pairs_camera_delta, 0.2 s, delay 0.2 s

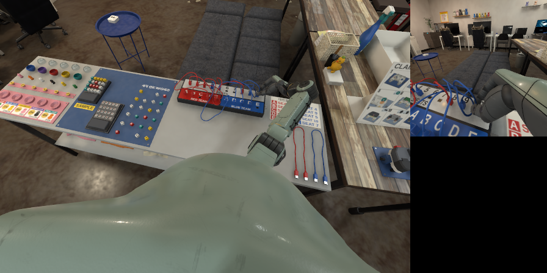R 303 -246 907, -58 25 78, 23 -87 44, 0, tips 23 45 148, 23 66 150, 8 54 76, -13 51 67. Base. Camera 758, 0 -47 -88

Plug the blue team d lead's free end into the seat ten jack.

position x=+0 y=+1 z=+1 rotation rx=-0.6 ry=+0.1 rz=-0.1 grip=+24 thumb thumb_x=-3 thumb_y=-21 thumb_z=+0 index index_x=-3 index_y=+23 index_z=+0 middle middle_x=+0 middle_y=-2 middle_z=+12 ring ring_x=+0 ring_y=-1 ring_z=+10 | base forward=+0 left=+0 turn_left=+0.0
